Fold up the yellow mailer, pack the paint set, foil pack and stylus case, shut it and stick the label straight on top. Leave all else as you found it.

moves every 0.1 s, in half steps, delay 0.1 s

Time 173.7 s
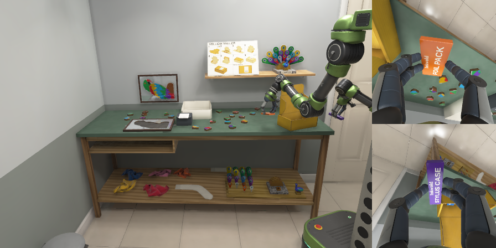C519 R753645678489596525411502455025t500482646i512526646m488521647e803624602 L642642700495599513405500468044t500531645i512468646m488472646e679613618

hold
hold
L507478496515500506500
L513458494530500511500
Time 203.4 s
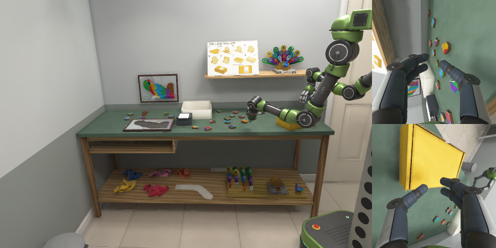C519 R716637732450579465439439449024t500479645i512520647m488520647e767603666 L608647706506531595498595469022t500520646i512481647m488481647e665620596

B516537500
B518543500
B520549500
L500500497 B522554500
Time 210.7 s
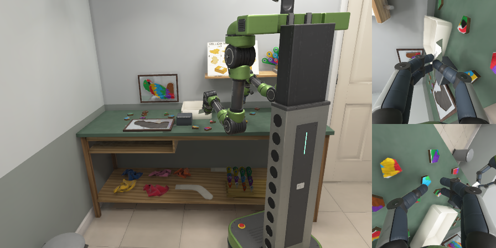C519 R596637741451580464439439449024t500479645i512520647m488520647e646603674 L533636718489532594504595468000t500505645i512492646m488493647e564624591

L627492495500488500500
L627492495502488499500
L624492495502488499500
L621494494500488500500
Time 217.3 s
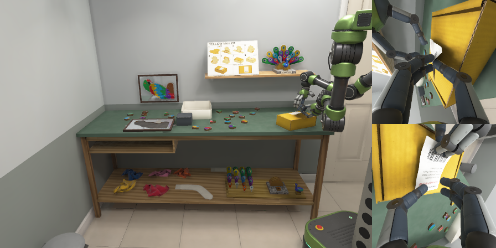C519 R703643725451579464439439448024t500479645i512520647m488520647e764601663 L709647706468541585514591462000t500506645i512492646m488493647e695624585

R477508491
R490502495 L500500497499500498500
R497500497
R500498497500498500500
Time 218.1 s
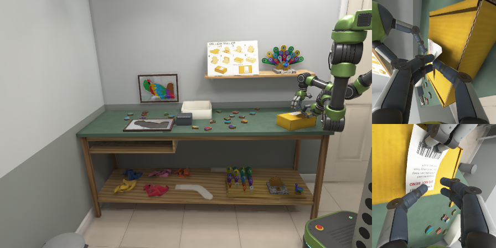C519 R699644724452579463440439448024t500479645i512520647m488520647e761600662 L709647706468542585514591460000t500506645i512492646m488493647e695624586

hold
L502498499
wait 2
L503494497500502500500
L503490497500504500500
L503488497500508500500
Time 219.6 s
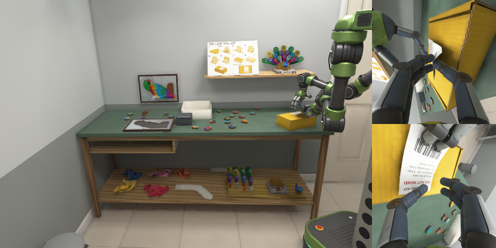C519 R699644724452579463440439448024t500479645i512520647m488520647e761600662 L710647706476542587510591459000t500506645i512492646m488493647e694624584

hold
hold
hold
R500506500
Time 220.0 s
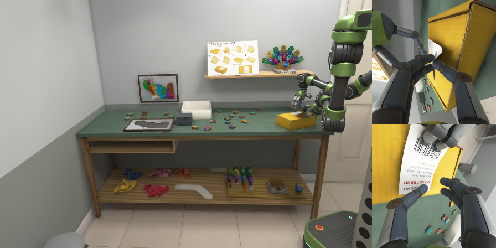C519 R699644724452579463440439448024t500479645i512520647m488520647e761600662 L710647705476542587510591459000t500506645i512492646m488493647e694624584

R501514502
R503518500
R503518500
R502516499
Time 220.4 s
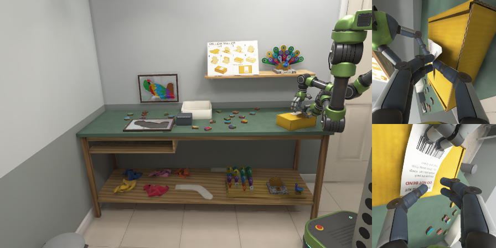C519 R699647724452579463440439448024t500479645i512520647m488520647e761600662 L710647705476542587510591459000t500506645i512492646m488493647e694624584

R502514499
R500510497 Li500505498m500506497
R500508497
R500508497t500497501
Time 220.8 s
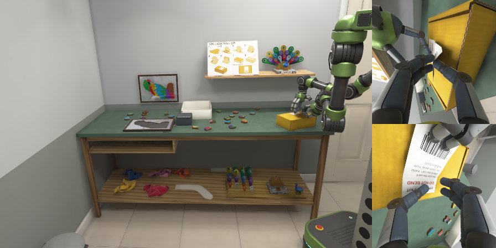C519 R699649724452580464440439448022t500481644i512520647m488520647e762600662 L710647705476542587510591459000t500506645i512493646m488493647e694624584

hold
Rt500495502
Rt500494503
Rt500493503
Rt500492503
R499506496t500491503 Lt500498499i500502499m500503498
R499510496t500490503 L500498500t500499500i500501500m500501500
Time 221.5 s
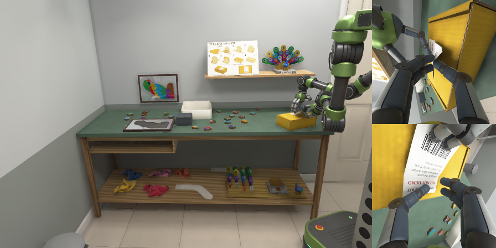C519 R700649725452580464440440448020t500483645i512520647m488520647e762600662 L710647705476542587510591459000t500506645i512493646m488493646e694624584

Lt500502500i500498500m500498500
Rt500489503 Lt500503500i500497500m500497500
R499510496t500488503 L500498500t500504500i500496500m500496500
Rt500487503 L500496500t500510500i500492500m500492500
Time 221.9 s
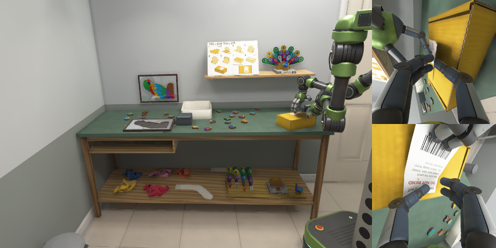C519 R700649725452580464440440448020t500483645i512520647m488520647e762600663 L710647705476542587510591459000t500508645i512491646m488491647e694624584

Lt500513500i500492500m500492500
Rt500486503 L498494501t500512500
Rt500485503 Lt500509500i500497501
Rt500484503 L498494501
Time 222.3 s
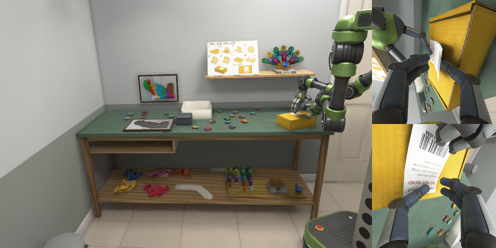C519 R699649725452580464440440448020t500483645i512520647m488520647e762600663 L710646706476542587510591459021t500521645i512483646m488483647e694624584

Rt500484503 L500496497m500499500
Rt500483503 L502496493t500500499
L504498486t500498500
Rt500482504 L506498482t500497500
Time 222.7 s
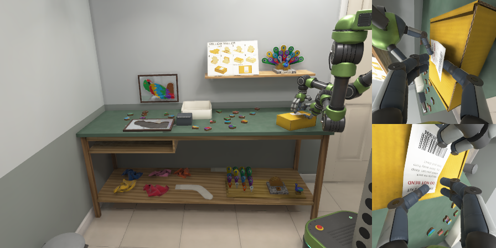C519 R699649725452580464440440448021t500482644i512520647m488520647e761600663 L710646706476542587510591459026t500525646i512482647m488482647e694624584

Rt500481504 L507496478t500495500
L507496478t500495499
Rt500480504 L507496478t500494499
Rt500480504 L509496479t500495498
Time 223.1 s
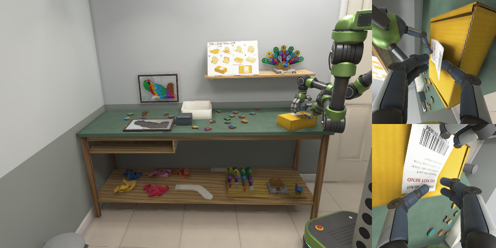C519 R699649724452580464440440448021t500482644i512520647m488520647e762600662 L710645703475542587510591460023t500522646i512482647m488482647e694624582

Rt500479505 L509496479t500495498
L509496479t500495498
Rt500478505 L509496474t500495498
Rt500478504 L513494466
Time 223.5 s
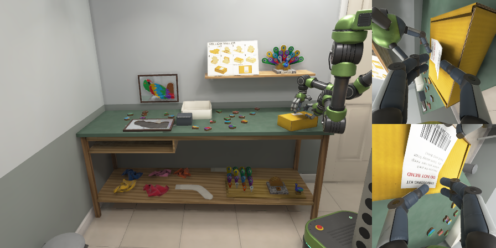C519 R699649724452580464440440448022t500481645i512520647m488520647e761600663 L711645701475542587510591459021t500520646i512482647m488482647e693624581

Rt500477504 L509490448t500505498i500491500m500492500
L499482425t500512499i500487500m500487500
L484470414t500516500
Rt500477504 L467462415t500513500
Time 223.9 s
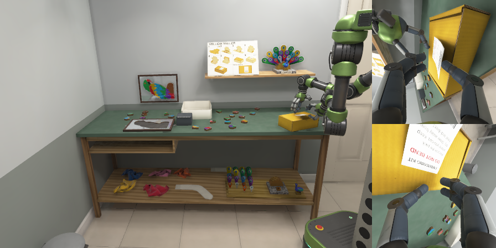C519 R699649725451580464440440448023t500480645i512520647m488520647e761600663 L712643691476542587510591459035t500526644i512474647m488474647e691625575

Rt500477503 L459458427t500509500
L457460440
L467470458t500502500
L481482477t500500501
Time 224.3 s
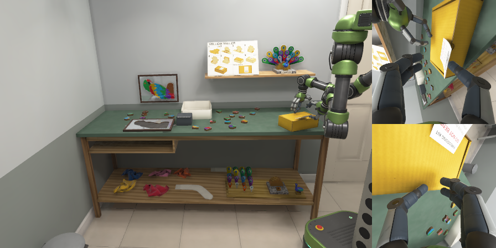C519 R699648725451580464440440447024t500479646i512520647m488520647e761600663 L705636678476542587510591459050t500537644i512470647m488469647e686624563

Lt500498501
L499498498t500497501
hold
Lt500497500
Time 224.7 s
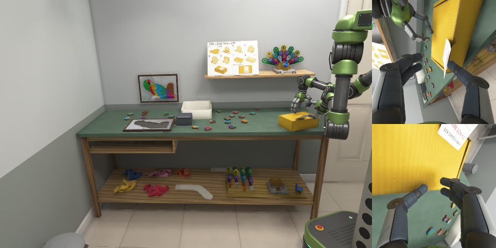C519 R699648725451580464440440447024t500479645i512520647m488520647e761600663 L704634676476542587510591459049t500535645i512469647m488469647e685624560

hold
Lt500498500
L501500502t500498500
Rt500477503 L503500503
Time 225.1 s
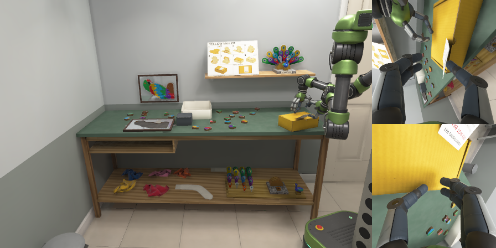C519 R699648725451580464440440447024t500479645i512520647m488520647e761600663 L704634676476542587510591459046t500533645i512469647m488469647e685624560

hold
Lt500499500
hold
hold
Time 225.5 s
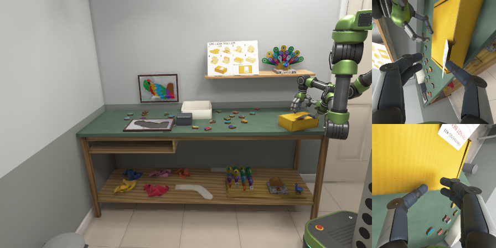C519 R699648725451580464440440447024t500479645i512520647m488520647e761600663 L704634677476542587510591459045t500531645i512469647m488469647e685624560

R498506491499504498500 L506504516
R492494488 L512508532
R490482485498504501500 L516512547t500501500
R491476484498502501500t500482502 L517512548
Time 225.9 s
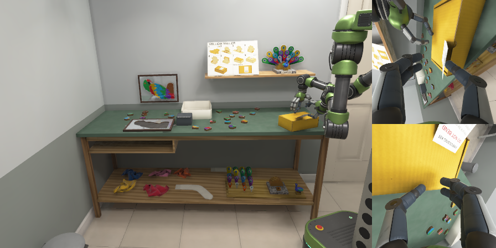C519 R698647724451580465439440449033t500470647i512520647m488520647e761600662 L705636681476542587510591459045t500531645i512469647m488469647e687624564

R503478479t500488502 L517512548
R515482474t500496501 L518510545500498500500
R525490471t500504500 L516510544
R526496472t500515498 L515512542500498500500
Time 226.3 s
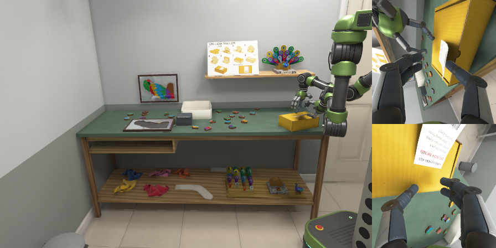C519 R699643720451580465439439449042t500460649i512520647m488520647e763603659 L708638690475542587511591459045t500532645i512469647m488469647e690625572

R519502479t500517497 L514514541500498500500
Rt500514497 L512512539
L510512533500498500500
L508510528500498500500
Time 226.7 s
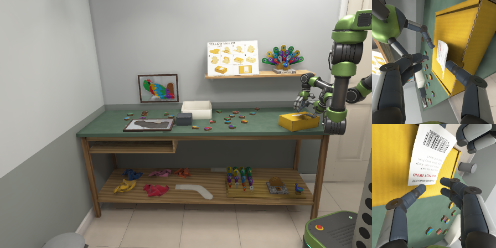C519 R702644718451579465439439449026t500477646i512520647m488520647e764605657 L710640697474542587511591459045t500532645i512469647m488469647e693625578

L507508523t500501500
Rt500501500 L504506517500498500500
L503502510
hold
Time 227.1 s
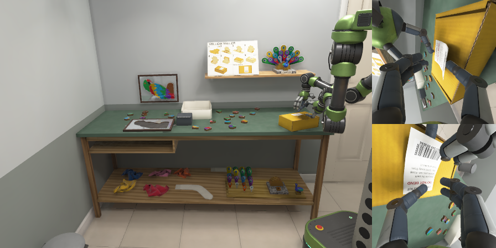C519 R702644718451579465439439449024t500479646i512520647m488520647e764605657 L711642701473542586511591459046t500533645i512469647m488469647e694624582

hold
hold
hold
hold
Lt500499500
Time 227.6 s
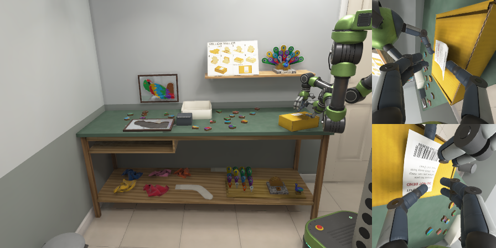C519 R702644718451579465439439449024t500479646i512520647m488520647e764605657 L711641701473542586511591459046t500533645i512469647m488469647e694624582

L502500496
hold
hold
L500498497
hold
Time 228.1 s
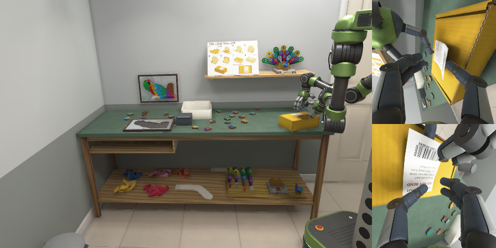C519 R702644718451579465439439449024t500479646i512520647m488520647e764605657 L711642701473542586511591459045t500532645i512469647m488469647e694624582

hold
R500504497 L500498497500502500500
R499508496 L500498497500504500500
R499514496 L499498498500506500500
R497514497 L499498498500506500500
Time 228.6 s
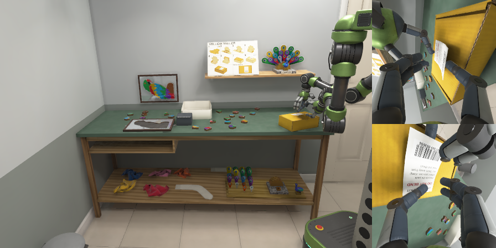C519 R702645718451579464439439449024t500479646i512520647m488520647e764606657 L711641701474542587511591459045t500532645i512469647m488469647e694624582

R499514498
R500514497 L502500499
R500512497 L502500499500502500500
R500512497
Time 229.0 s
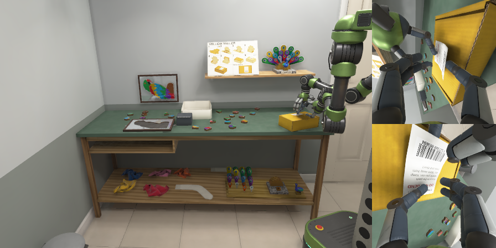C519 R701648717451579464439439449024t500479646i512520647m488520647e764606656 L711641701476543587510590459045t500532645i512469647m488469647e694624581

R502510499
R502512499
R500512497
R500514497t500497501 Lt500501500
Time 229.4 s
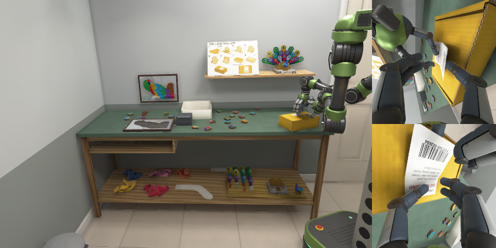C519 R701649718451579465439439449022t500481645i512520647m488520647e765606656 L711641701477543587510590459045t500532645i512469647m488469647e693624581

R499514496t500495502
R499514496t500493502
R499514496t500491503
Rt500489503
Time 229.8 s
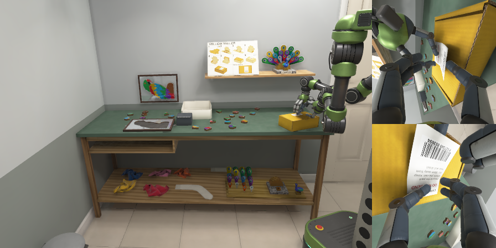C519 R701650718451580465439440449018t500485643i512520647m488520647e765606656 L711641701476543587510590459046t500533645i512469647m488469647e693624581

Rt500487504 Lt500499500
Rt500485504
Rt500484505
Rt500483505
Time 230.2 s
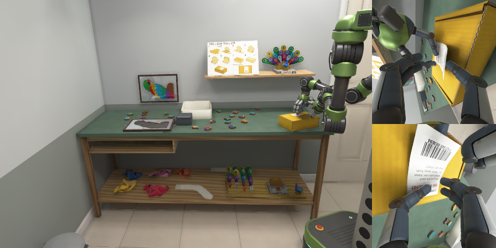C519 R701650718451580465439440449017t500486643i512520647m488520647e765606656 L711641700477543587510590459046t500532646i512469647m488469647e693624581

Rt500481505
Rt500480505
Rt500479505
Rt500478505
Rt500477505 L498500501
Rt500476505
Rt500475505
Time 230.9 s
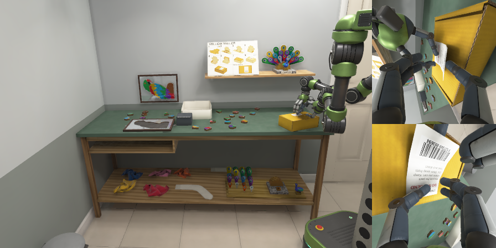C519 R701650718451580465439440449019t500484644i512520647m488520647e764606656 L711641700476543587510591459045t500532646i512469647m488469647e693624581

Rt500474505
Rt500473505
Rt500472505
Rt500471505
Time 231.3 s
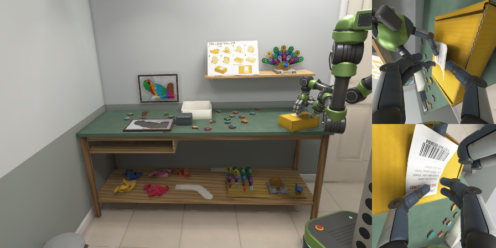C519 R701650718451579465439439449020t500483644i512520647m488520647e764606657 L711641701476543587510591459045t500532646i512469647m488469647e694624581

Rt500471505
Rt500470505 L497500500
Rt500469505
Rt500469504 L494500500
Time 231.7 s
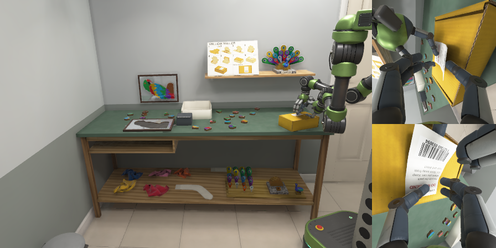C519 R701649717450579465439439449021t500482645i512520647m488520647e764606657 L711641700476542587510591459045t500532646i512469647m488469647e693624581

Rt500469504 L494500500
Rt500469504 L494500500
Rt500468504
L497500500
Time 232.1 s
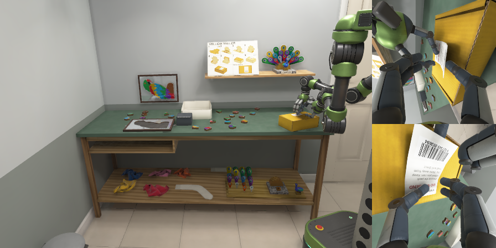C519 R701649717450579465439439449021t500482645i512520647m488520647e764606657 L710641700477542587510591459045t500532646i512469647m488469647e693624581

Rt500467503
hold
Rt500466503
hold
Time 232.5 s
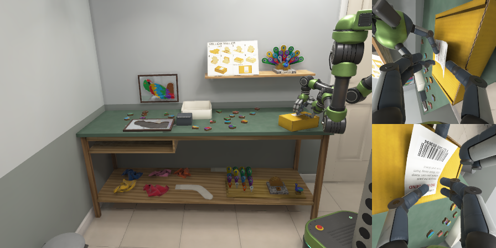C519 R701649717450579465439439449022t500481645i512520647m488520647e764606657 L709641700477542587510591459045t500532646i512469647m488469647e693624581

Rt500466503
hold
Rt500466503 L500502503
L501502504
Rt500465503
hold
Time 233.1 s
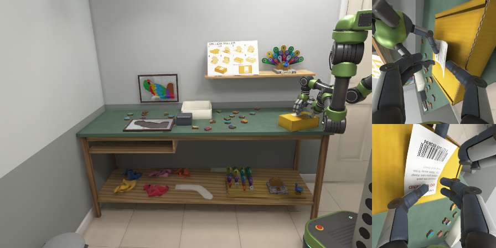C519 R701649717450579465439439449022t500481645i512520647m488520647e764606657 L709641700476542587510591459045t500532646i512469647m488469647e693624581

hold
L503502495
L505502488
L509502477
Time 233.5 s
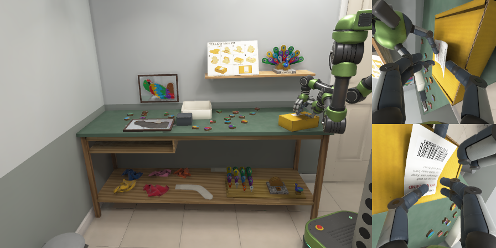C519 R701649717450579465439439449022t500481645i512520647m488520647e764606657 L710641700477542587510591459045t500532646i512469647m488469647e693624581

L508502467
L499496449
R503518497 L484486435
R500506494 L466480429
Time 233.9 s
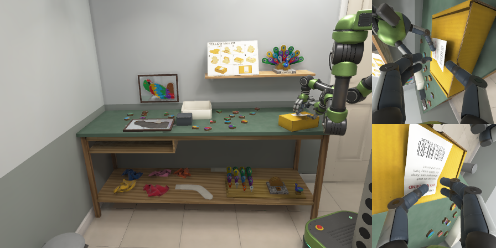C519 R701649717450579465439439449022t500481645i512520647m488520647e764606657 L710641693477543587510590459045t500532646i512469647m488469647e692625576

R496492493 L453476432
R496482493t500468502 L445476442
R499478490t500474501 L445476450
R507484478t500482500 L451478458
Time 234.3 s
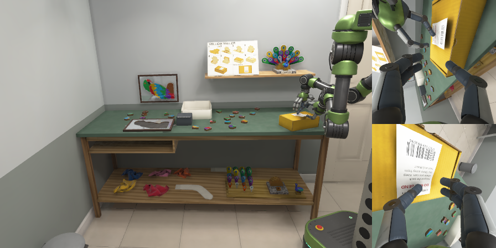C519 R700645717451580465439440449039t500464648i512520647m488520647e764605657 L702637681477543587510590458045t500532646i512469647m488469647e687624564

R517490467t500491500 L457482465
R523502459t500501500 L472488476
R522514461t500508500
R516522473t500512499 L498498494
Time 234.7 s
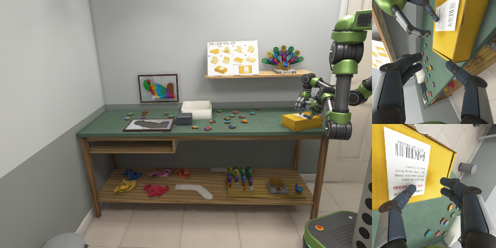C519 R703644711451580465439440449045t500458648i512520647m488520647e766609652 L695634676477543587510590458045t500532646i512469647m488469647e686623556

R508528485t500513499
R505530493t500512498
R502528496t500510499
R502526496t500506499
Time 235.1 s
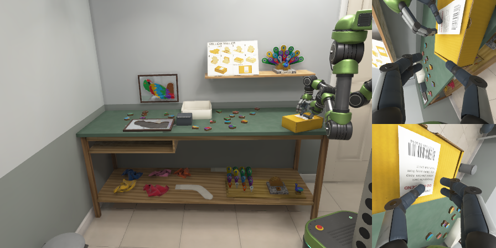C519 R704648710451580465439440449027t500476646i512520647m488520647e767611650 L695634676477543587510590459045t500532646i512469647m488469647e686623556

R502522496
hold
R500512497t500494502
Rt500491503
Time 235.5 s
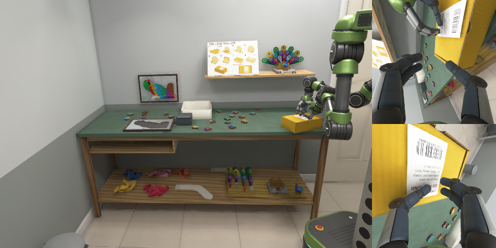C519 R704650710451580465439440449017t500486643i512520647m488520647e768611650 L695634676477543587510590459045t500532646i512469647m488469647e686623556

Rt500490504
Rt500488504
Rt500486505
Rt500485505
Rt500484505
Rt500483505
Rt500482505
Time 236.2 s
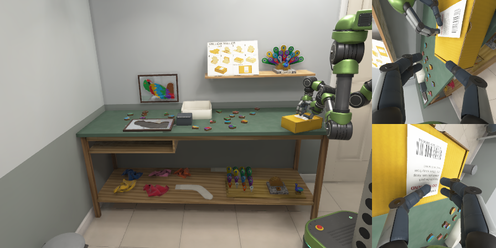C519 R704650710451580465439440449018t500485644i512520647m488520647e768611650 L695634676476543587510590459045t500532646i512469647m488469647e686623556

Rt500480505
Rt500479505 L499498498
Rt500478505
Rt500477505
Rt500476505
Rt500475504
Rt500475504
Rt500474504 L504512505496498498500
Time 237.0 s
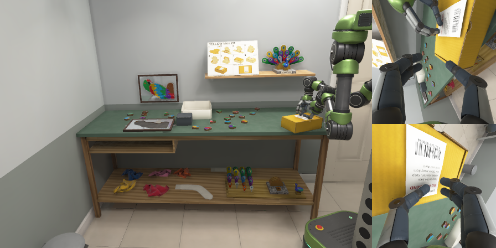C519 R704649710451579465439439449020t500483644i512520647m488520647e768611650 L695634675476543587510591459045t500532646i512469647m488469647e686623556

Rt500473504 L510530512489496496500
Rt500473504 L516548518481496493500
Rt500473504 L515558521477494491500
Rt500472504 L512562524475494492500
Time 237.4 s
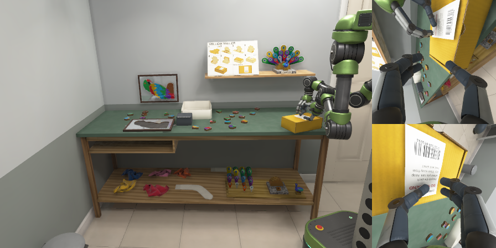C519 R703649709451579465439439449021t500482645i512520647m488520647e767611650 L697640677476549584513587453045t500532646i512469647m488469647e687624559

Rt500471504 L508562522475494492500
L503558519478494493500
Rt500470504 L500552516482496494500
Rt500469504 L498546513489498496500
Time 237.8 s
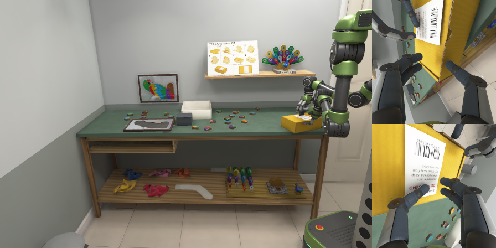C519 R703649709450579465439439449021t500482645i512520647m488520647e767611650 L698652681476562574520578441045t500532646i512469647m488469647e690625569

L498538510
Rt500468504 L498530507
Rt500468503 L500524506
R504510499t500467503 L500518506
